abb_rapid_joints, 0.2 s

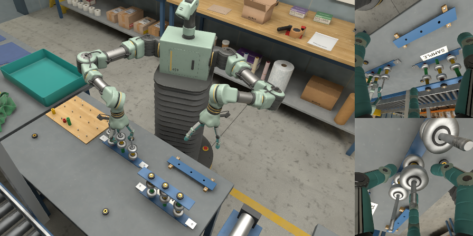R joints 96 40 -100 98 -117 100 50, 519 -211 122, 0 0 -100, -92 39 0, 63, tips 0 -40 147, 34 20 146, -34 20 147. L joints 91 43 -73 106 -125 117 91, 505 184 232, 13 -17 -98, 39 91 -11, 142, tips 0 82 147, 71 -41 147, -71 -41 147. Torso joints 350. Base. Camera 1323 220 1136, -70 -13 -70, -24 97 5
T_ROB_R: MoveAbsJ [96.2,39.6,-100.3,97.6,-116.9,99.7,49.6], vmax, fine, tool0;
T_ROB_R: g_MoveTo 63.5;
T_ROB_R: Set_thumb [0.0,-39.9,146.6];
T_ROB_R: Set_index [34.5,19.7,146.4];
T_ROB_R: Set_middle [-34.5,19.6,146.7];
T_ROB_L: MoveAbsJ [91.3,43.5,-72.8,105.9,-125.4,116.8,91.3], vmax, fine, tool0;
T_ROB_L: g_MoveTo 142.1;
T_ROB_L: Set_thumb [0.0,82.0,146.6];
T_ROB_L: Set_index [71.1,-41.1,146.5];
T_ROB_L: Set_middle [-71.1,-41.0,146.5];
Set_torso [350.1];
Set_base [0.0,0.0,0.0];

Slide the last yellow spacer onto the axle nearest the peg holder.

T_ROB_R: MoveAbsJ [97.7,39.7,-100.2,97.6,-116.3,100.9,48.9], vmax, fine, tool0;
T_ROB_R: g_MoveTo 47.0;
T_ROB_R: Set_thumb [0.0,-29.4,146.6];
T_ROB_R: Set_index [25.9,14.7,146.4];
T_ROB_R: Set_middle [-25.0,14.6,146.7];
